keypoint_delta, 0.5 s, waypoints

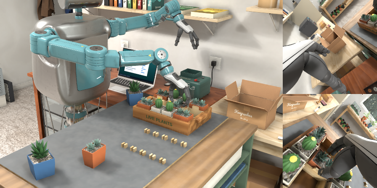R 174 596 1401, -1 100 -2, 80 0 -60, 55, tips 16 11 124, 21 82 125, 4 82 125. L 244 431 1802, 0 100 0, -80 0 60, 96, tips 15 12 123, 21 -106 124, 4 -106 125. Base. Camera 695, 0 37 93, 100 -1 0

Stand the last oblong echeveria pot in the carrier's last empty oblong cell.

R500470495495500504505500496t499497500i500504500m500504500 L500501501500499499500500499 B500500500
